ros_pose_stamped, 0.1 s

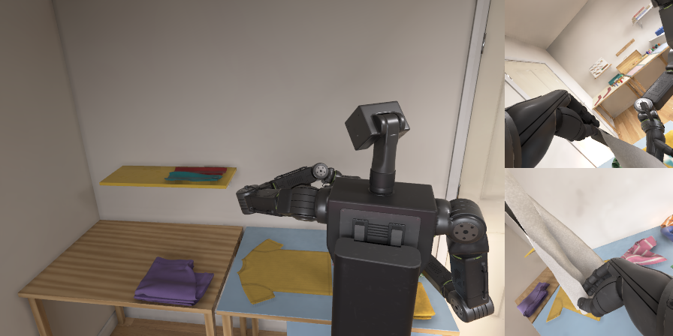R 406 36 1020, -39 88 -26, 92 37 -14, 11, tips 13 27 104, 18 49 105, 3 51 105, -11 49 102, -23 51 91. L 451 66 1260, 12 -49 -87, -22 84 -50, 0, tips 12 -34 105, 20 -39 104, 4 -39 106, -10 -38 102, -23 -40 92. Base. Camera -916 7 1906, 87 33 -36, 34 -94 -5
right_pose: {position: {x: 0.4065, y: 0.0355, z: 1.0204}, orientation: {x: -0.479, y: -0.632, z: -0.294, w: 0.534}}
right_gripper: {position: 0.0107}
right_thumb: {thumb_x: 0.0129, thumb_y: 0.0267, thumb_z: 0.1042}
right_index: {index_x: 0.0176, index_y: 0.0493, index_z: 0.1055}
right_middle: {middle_x: 0.0033, middle_y: 0.0506, middle_z: 0.1051}
right_ring: {ring_x: -0.0109, ring_y: 0.0493, ring_z: 0.1018}
right_little: {little_x: -0.0234, little_y: 0.0506, little_z: 0.0914}
left_pose: {position: {x: 0.4513, y: 0.0665, z: 1.2595}, orientation: {x: -0.122, y: 0.958, z: -0.257, w: 0.029}}
left_gripper: {position: 0.0000}
left_thumb: {thumb_x: 0.0116, thumb_y: -0.0338, thumb_z: 0.1051}
left_index: {index_x: 0.0201, index_y: -0.0389, index_z: 0.1044}
left_middle: {middle_x: 0.0036, middle_y: -0.0393, middle_z: 0.1062}
left_ring: {ring_x: -0.0103, ring_y: -0.0377, ring_z: 0.1024}
left_little: {little_x: -0.0234, little_y: -0.0402, little_z: 0.0915}
base: {forward: 0.0000, left: 0.0000, turn_left: 0.000}

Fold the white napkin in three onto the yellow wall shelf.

right_pose: {position: {x: 0.4054, y: 0.0360, z: 1.0209}, orientation: {x: -0.477, y: -0.633, z: -0.297, w: 0.532}}
right_gripper: {position: 0.0077}
right_thumb: {thumb_x: 0.0128, thumb_y: 0.0293, thumb_z: 0.1032}
right_index: {index_x: 0.0176, index_y: 0.0475, index_z: 0.1045}
right_middle: {middle_x: 0.0033, middle_y: 0.0500, middle_z: 0.1055}
right_ring: {ring_x: -0.0109, ring_y: 0.0473, ring_z: 0.1018}
right_little: {little_x: -0.0233, little_y: 0.0492, little_z: 0.0918}
left_pose: {position: {x: 0.4513, y: 0.0665, z: 1.2596}, orientation: {x: -0.122, y: 0.958, z: -0.257, w: 0.029}}
left_thumb: {thumb_x: 0.0143, thumb_y: -0.0514, thumb_z: 0.0984}
left_index: {index_x: 0.0162, index_y: -0.0320, index_z: 0.1018}
left_middle: {middle_x: 0.0038, middle_y: -0.0336, middle_z: 0.1037}
left_ring: {ring_x: -0.0103, ring_y: -0.0376, ring_z: 0.1024}
left_little: {little_x: -0.0234, little_y: -0.0401, little_z: 0.0915}
base: {forward: 0.0001, left: -0.0001, turn_left: 0.000}
